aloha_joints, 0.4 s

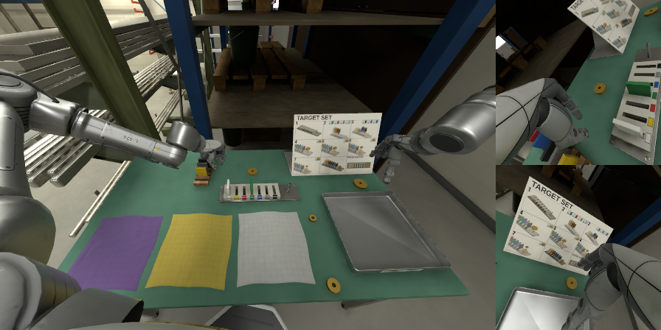R joints 68 86 -62 111 -111 66 -124, 594 -345 253, 0 0 -100, 99 -14 0, 104, tips 9 -10 133, 25 112 135, 7 113 135, -11 113 131. L joints 90 72 -117 120 33 -29 79, 620 229 136, 0 -1 -100, -90 44 0, 9, tips 16 -33 134, 17 -68 136, 7 -47 81, -11 -43 71. Torso joints 733. Base. Head 10 44. Camera 136 14 635, 71 13 -70, 18 -98 0
[1.566, 1.252, -2.044, 2.099, 0.578, -0.511, 1.371, 0.08, 0.016, -0.033, 0.134, 0.017, -0.068, 0.136, 0.007, -0.047, 0.081, -0.011, -0.043, 0.071, 1.193, 1.505, -1.075, 1.942, -1.939, 1.145, -2.170, 1.00, 0.009, -0.010, 0.133, 0.025, 0.112, 0.135, 0.007, 0.113, 0.135, -0.011, 0.113, 0.131, 0.733, 0.000, 0.000, 0.000, 0.176, 0.768]

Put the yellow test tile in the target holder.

[1.533, 1.298, -2.019, 2.102, 0.554, -0.661, 1.556, 0.08, 0.016, -0.033, 0.134, 0.016, -0.068, 0.136, 0.006, -0.048, 0.080, -0.011, -0.043, 0.071, 1.193, 1.505, -1.075, 1.942, -1.939, 1.146, -2.170, 1.00, 0.009, -0.010, 0.133, 0.025, 0.112, 0.135, 0.007, 0.113, 0.135, -0.011, 0.113, 0.131, 0.733, 0.000, 0.000, 0.000, 0.176, 0.771]
